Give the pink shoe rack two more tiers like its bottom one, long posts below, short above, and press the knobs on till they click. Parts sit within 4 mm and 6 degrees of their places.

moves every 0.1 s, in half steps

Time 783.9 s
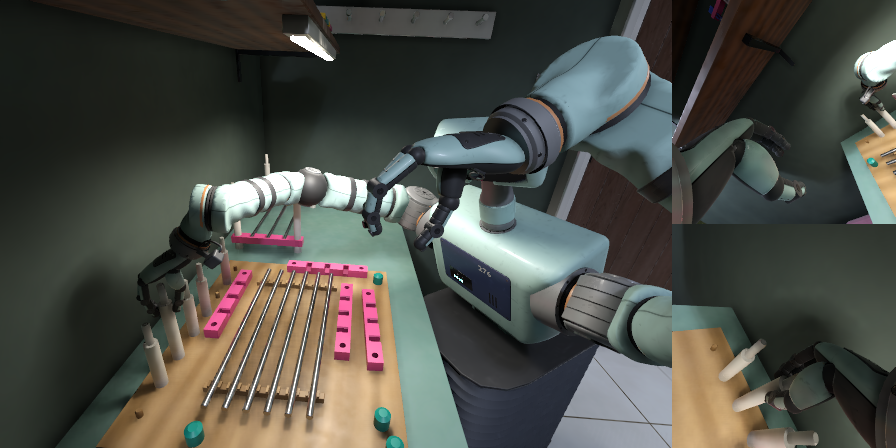C525 R429597360500600500404500472018t514525605i518556607m503555607e488562432 L516533315459591489587542524043t509489604i518433606m504433605e600540279

R504494502t500501499i500495499m501494498
R504482502t499500499i499495499
R504466502i499495499
R513454509500502500500t499504499i499495499
R529446516500506500500t499508499i500495499
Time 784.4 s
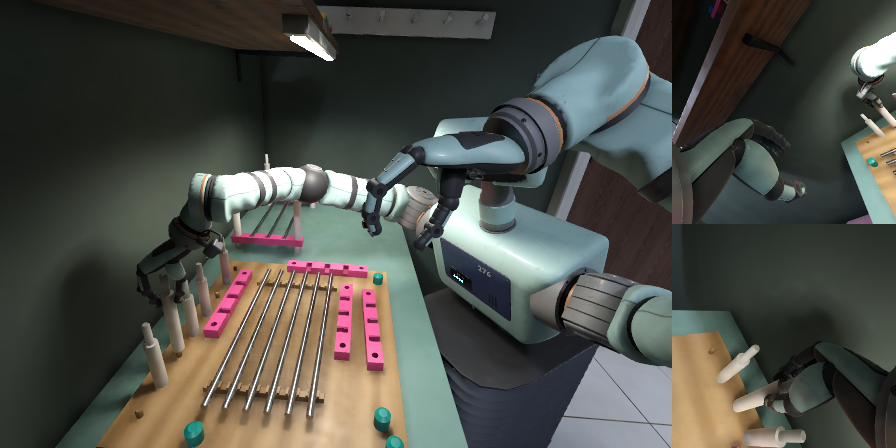C525 R430591360500600500404500473017t513522605i518551606m504552606e489559432 L516533315459591489587542524043t509489604i518433606m504433605e600540279

R550450534500512500500t499509498
R567462549500518500500
R565472567500522500500
R552480578500522498500t500506499
R524486578500520496500t500508499
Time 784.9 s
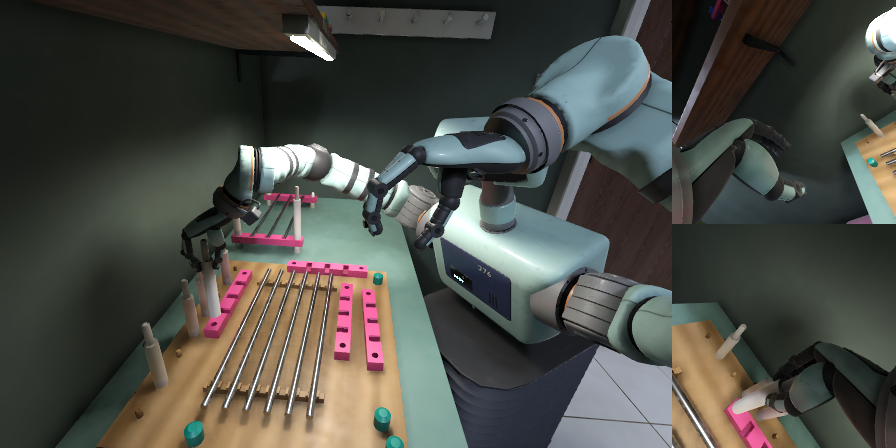C525 R445582375499600499401499489016t512523605i518551606m504552607e490551449 L516533315459591489587542524043t509489604i518433606m504433605e600540279

R499490574502516498500
R491492562502512498500t500509498
R497492546500508498500t501512497
R500492524
R501494508
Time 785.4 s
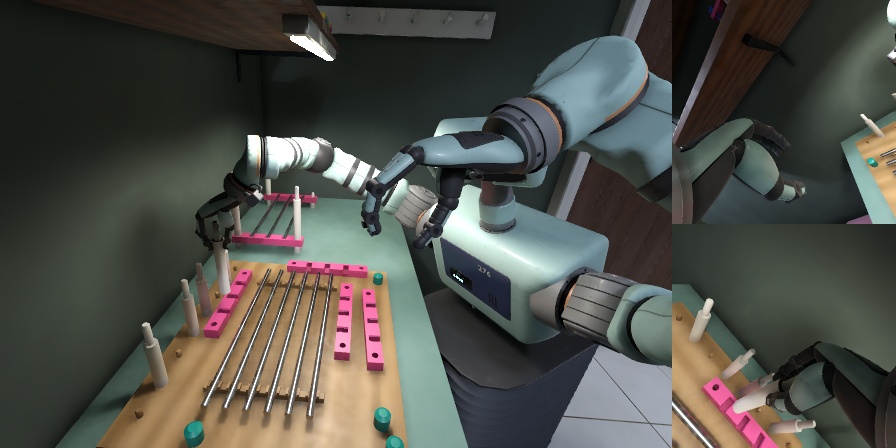C525 R444580389500600500400500499015t512524605i518551606m504553607e492549460 L516533315459591489587542524043t509489604i518433606m504433605e600540279

hold
hold
hold
B496494492
B489485479
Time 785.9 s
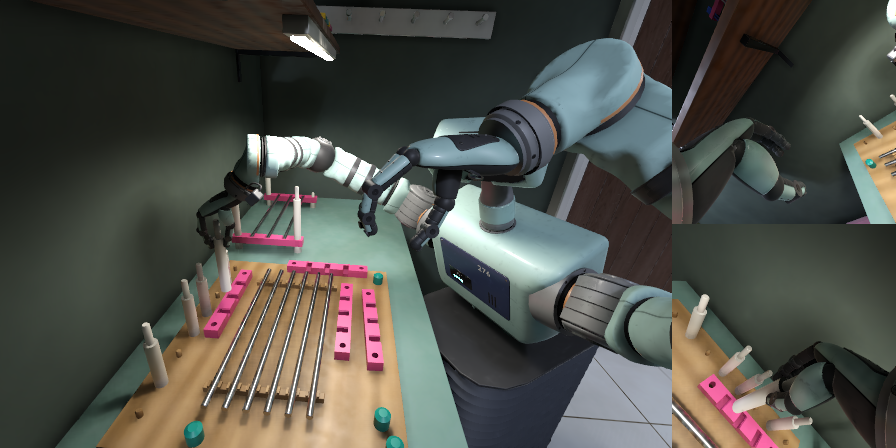C525 R443580393500600501400500500015t512524605i518552607m504553607e492549462 L514534317459591491588542523043t509489604i518433606m504433605e599540281

B482475465
B475466452
B469459442
B465455435
B462452430
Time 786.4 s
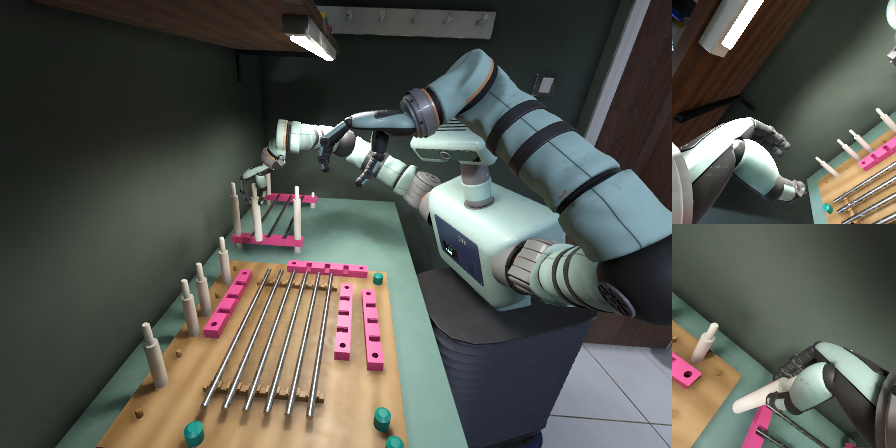C525 R450580457500600500402500522015t512524605i518552607m504553607e510549509 L504533369458591499591542504043t509489604i518433606m504433605e580540311

B462452429
B463453432
B467457437
B472463446
B478470457
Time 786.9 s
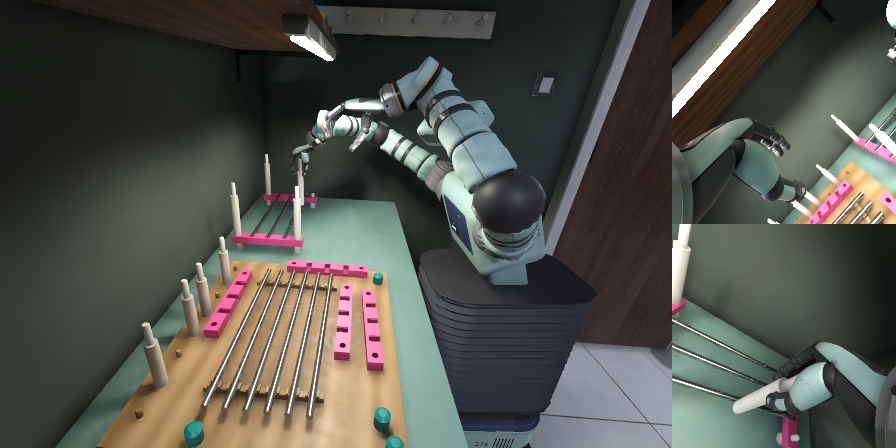C525 R472580521500600499409500542015t512524605i518552607m504553607e546549562 L505532423458591508589542483043t509489604i518433606m504433605e565540353

B484479470
B492490485
hold
hold
hold
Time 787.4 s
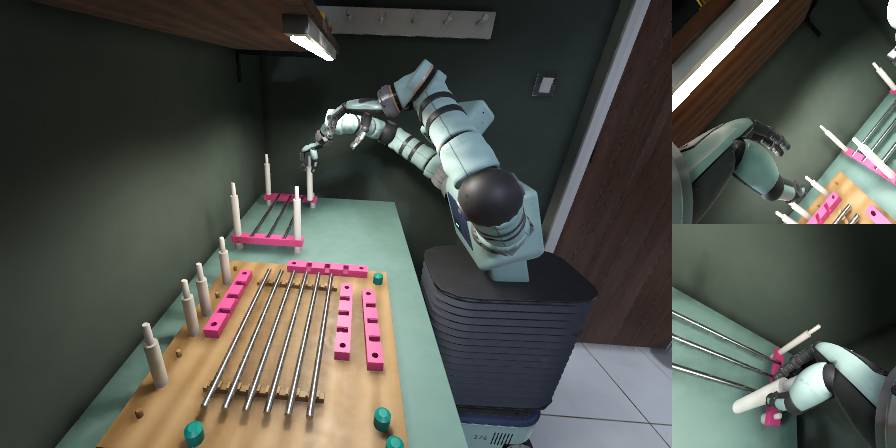C525 R479580535500600500412500548015t512524605i518552607m504553607e556549573 L506533434459591511588542479043t509489604i518433606m504433605e563541363

hold
hold
hold
hold
hold
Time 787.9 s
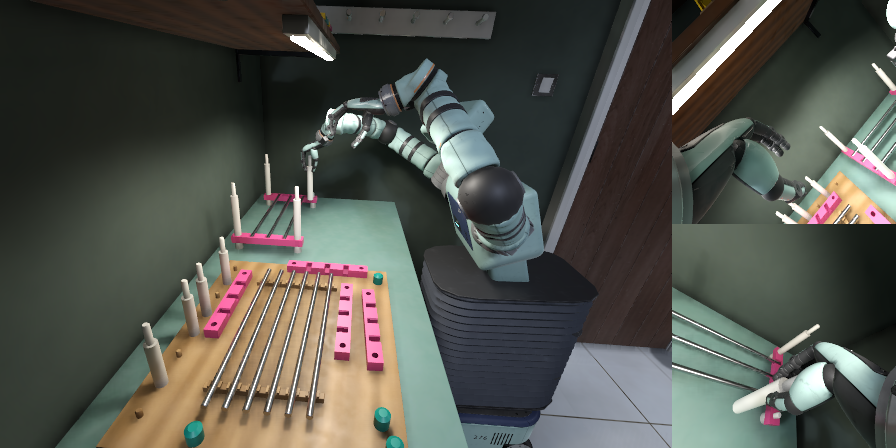C525 R480580535500600500412500548015t512524605i518552607m504553607e556549573 L507533435459591511588542479043t509489604i518433606m504433605e563540363

hold
R504496504
R506496525
R507496547
R509494569
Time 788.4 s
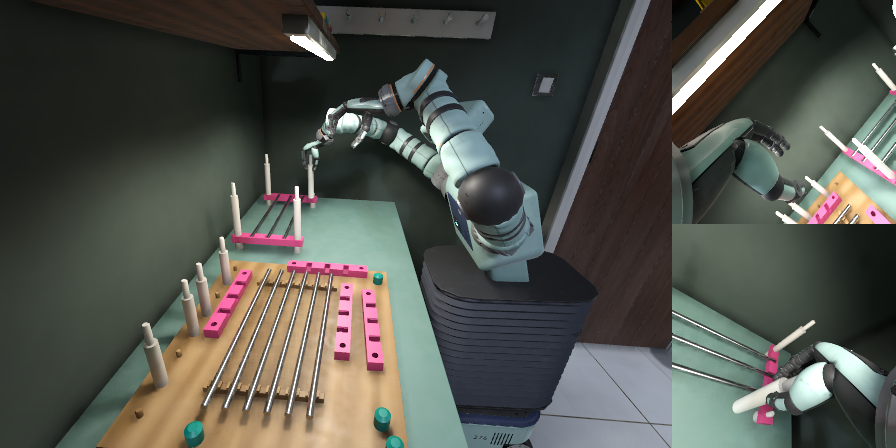C525 R480580542500600500412500548015t512524605i518552607m504553607e558550576 L507533435459591511588542479043t509489604i518433606m504433605e563540363

R510490585
R510490583
R509492571502502500500
R506498551
R506506531
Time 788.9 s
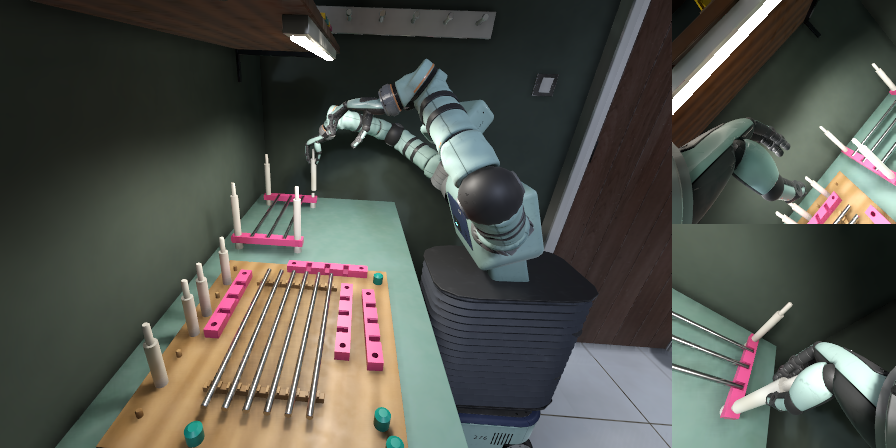C525 R482580561500600500412500548015t512524605i518552607m504553607e566553585 L507533435459591511588542479043t509489604i518433606m504433605e563540363

R503504512
hold
hold
R504496500
hold
hold
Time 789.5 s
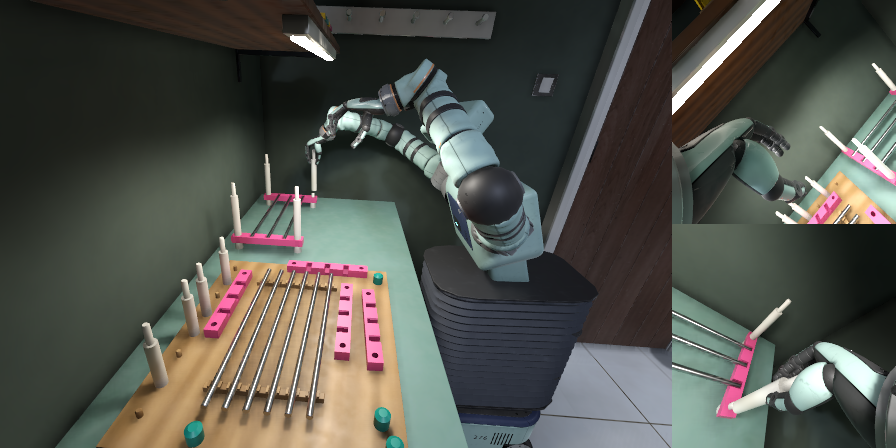C525 R482580562500600501412500548015t512524605i518552607m504553607e567554586 L507533435459591510588542479043t509489604i518433606m504433605e563540363

hold
R500502496498500502500
R500506496
R502504496500500502500
R502502498
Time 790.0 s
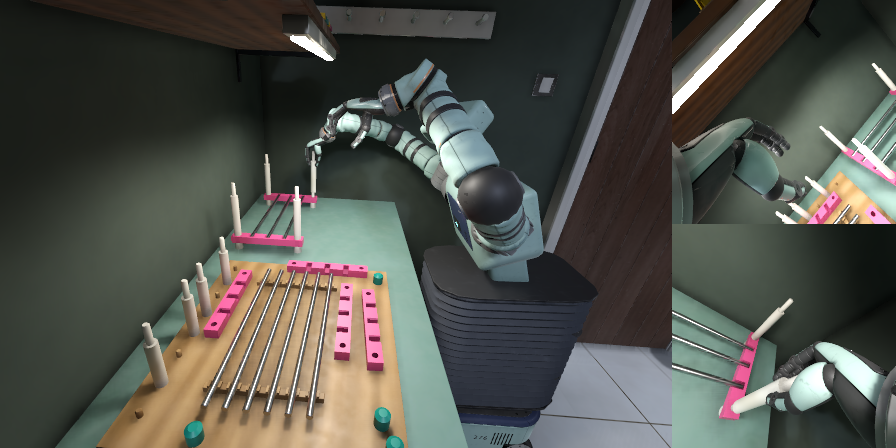C525 R482582561499600500412499548015t512524605i518552607m504553607e567555586 L507533435459591510588542479043t509489604i518433606m504433605e563540363

R502502498
R502504498
R502508498
R502510500
R502512500
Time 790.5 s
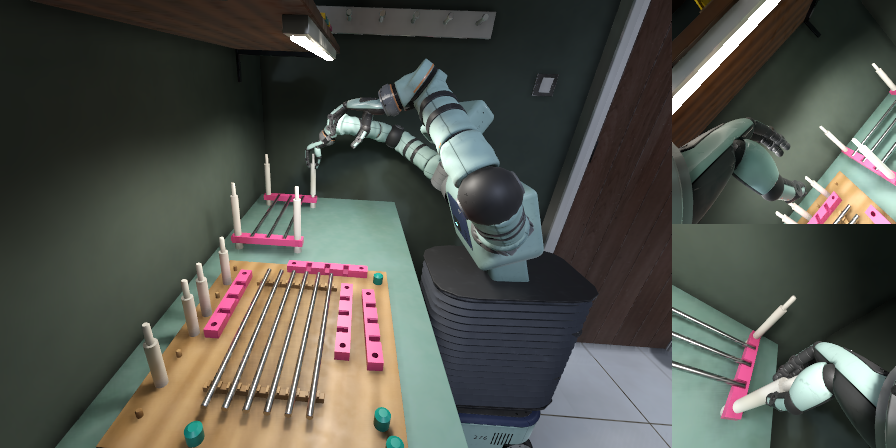C525 R481584561499600500412499548015t512524605i518552607m504553607e567555587 L507533435459591510588542479043t509489604i518433606m504433605e563540363

R502512498
R502510498
R502506500
hold
hold
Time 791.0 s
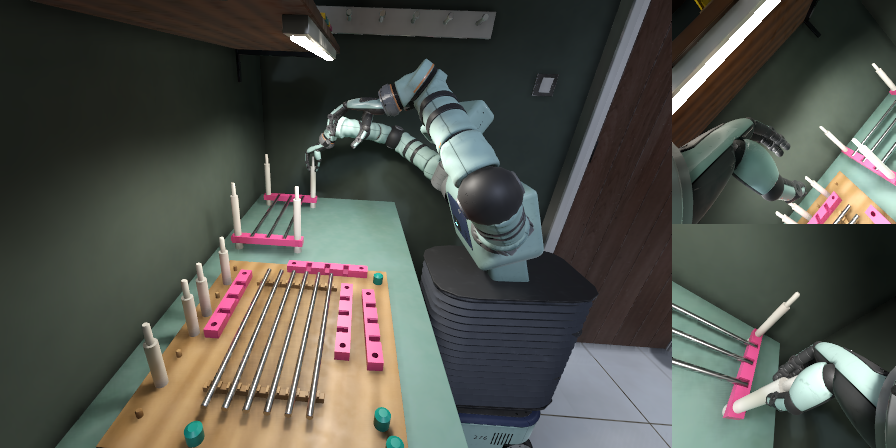C525 R481587561499600500412499548015t512525605i518552607m504553607e567556587 L507533435459591510588542479043t509489604i518433606m504433605e563540363

Rt499494500i500503500m500503500
Rt498491501
Rt499491501i499503500
Rt499491500i499503500m500503499
Ri499503500
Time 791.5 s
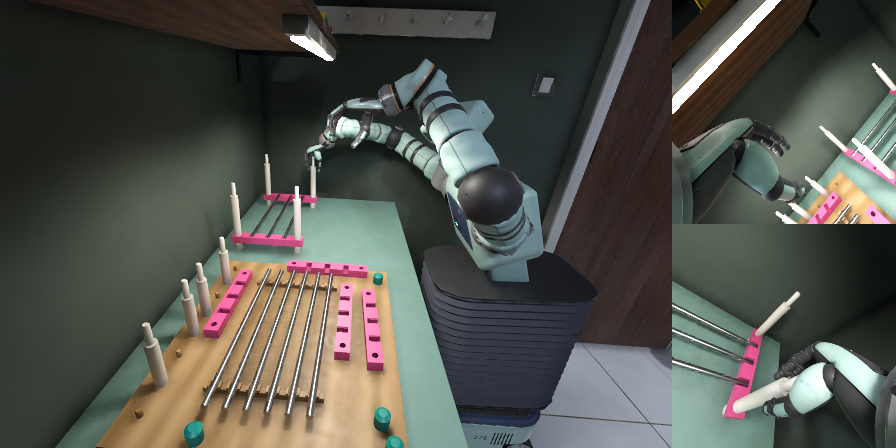C525 R481587561499600500412499548029t511515606i518555606m504557606e567557587 L507533435459591510588542479043t509489604i518433606m504433605e563540363

Rt499495499i500503500m500503499
Rt499495499i500503500m500503499
Rt499497499m500503499
Ri500503500m500503500
Rt500501500m500504500
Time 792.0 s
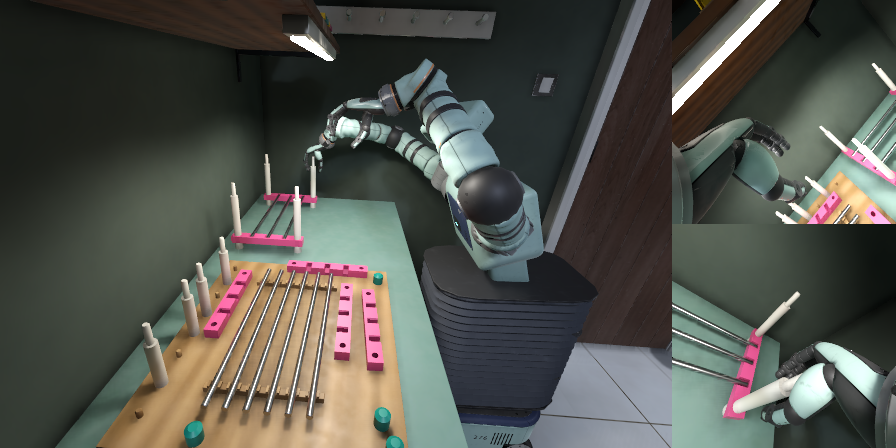C525 R481587561499600500412499548038t509510604i517559607m504561605e567557587 L507533435459591510588542479043t509489604i518433606m504433605e563540363

Rt500501500i500503500m500504500
Ri500503500m500504500
R502496496t503504500i500504499m500501500
R495494486
R488488473
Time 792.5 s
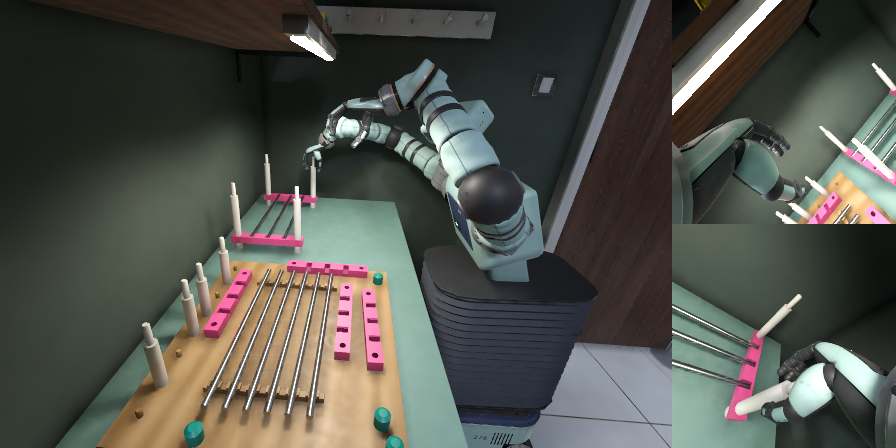C525 R480587559499600500412499548038t512513605i518564606m504564605e566556587 L507533435459591510588542479043t509489604i518433606m504433605e563540363

R479482456
R474482440500498502500
R486492421504488504500
R501502406508476507500
R517510407510470507500e481500481
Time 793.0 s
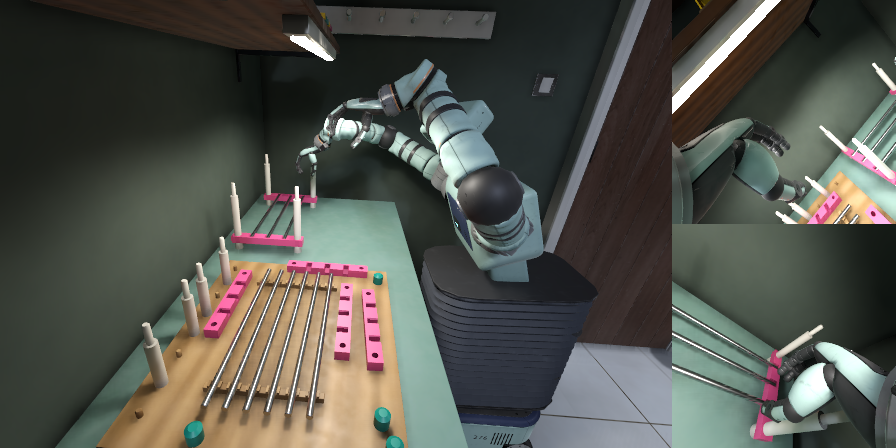C525 R477586539495600503407495537038t512514605i518564606m504564605e558555578 L507533435459591510588542479043t509489604i518433606m504433605e563540363

R524514414509468509500e489498487
R526516422509466509500e489506491
R525518428510466507500
R525516432510468507500
R523514436510468507500
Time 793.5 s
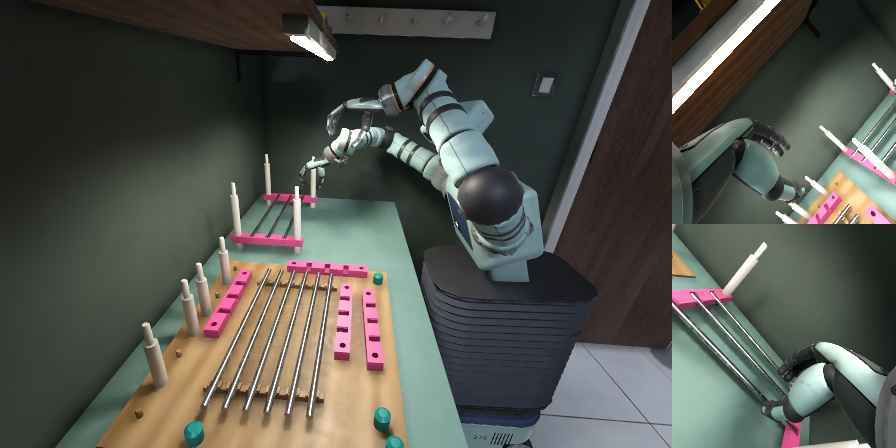C525 R483591518485598511401485505038t512514605i518564606m504564605e555556576 L507533435459591510588542479043t509489604i518433606m504433605e563540363

R523514437510466507500
R523514439510466507500
R520512441510468507500
R518512443510468507500
R518512443510466507500
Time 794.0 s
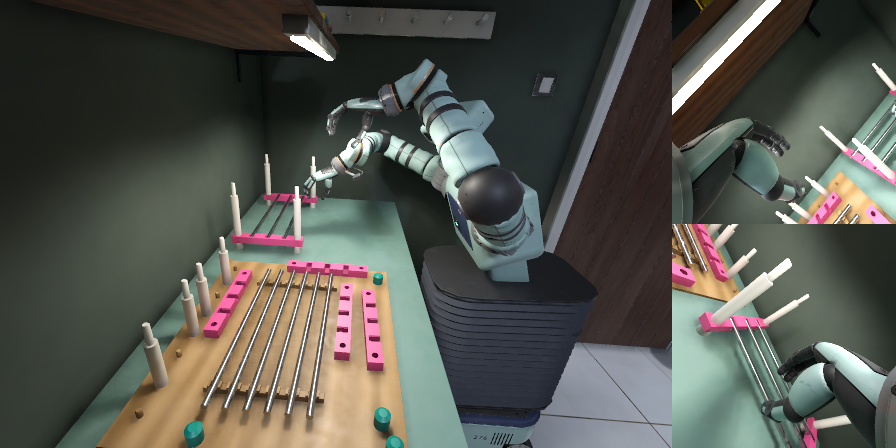C525 R488595502475596514406480472038t512514605i518564606m504564605e551559572 L507533435459591511588542479043t509489604i518433606m504433605e563540363

R520510441510466507500
R520510443509468509500
R518510445509468509500
R518510443510466507500
R518510441510466507500
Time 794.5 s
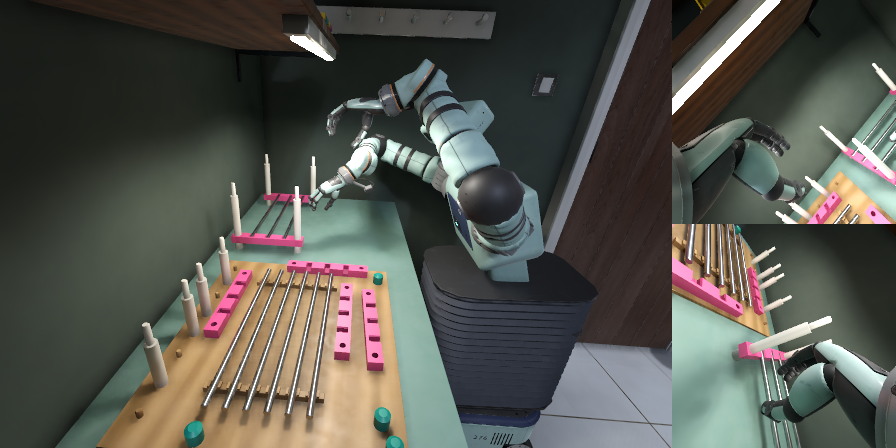C525 R493599485463592514422478442038t512514605i518564606m504564605e546562566 L507533435459591510588542479043t509489604i518433606m504433605e563540363

R518508443510468507500e482510473
R518508443510468507500e484508475
R518508441510466507500
R519508439509466509500
R519508437509466509500
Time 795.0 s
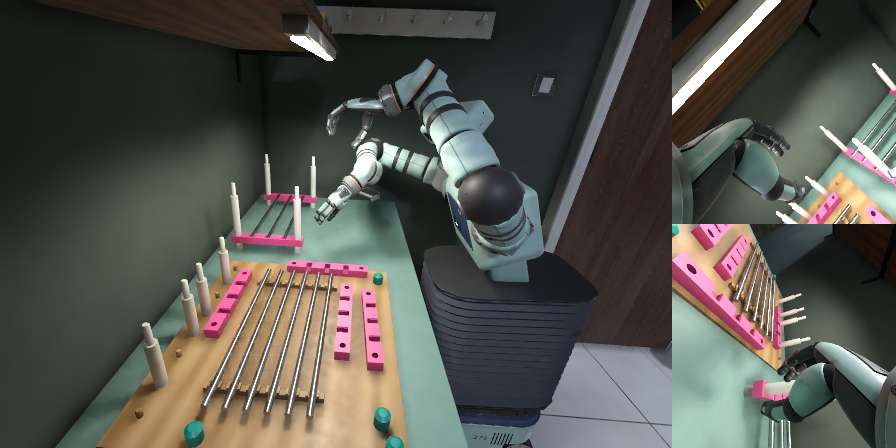C525 R497602468453588509446480418038t512514605i518564606m504564605e541565558 L507533435459591511588542479043t509489604i518433606m504433605e563540363

R519508437510468507500
R521508433510468507500
R521508429508466507500
R524510424508466507500
R524512420509468509500
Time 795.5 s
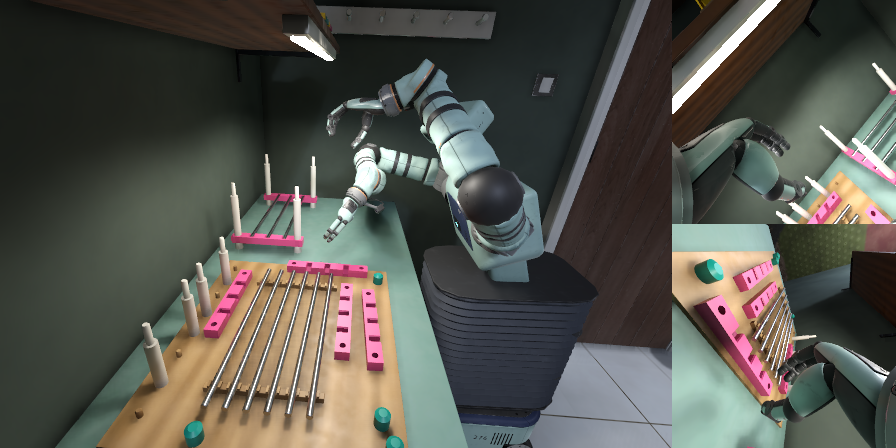C525 R502605450446584502473485405038t512514605i518564606m504564605e537568545 L507533435459591510588542479043t509489604i518433606m504433605e563540363

R521514427508472507500
R518518441506478504500e492510451
R513520461504486504500
R508518479502492502500
R505510492
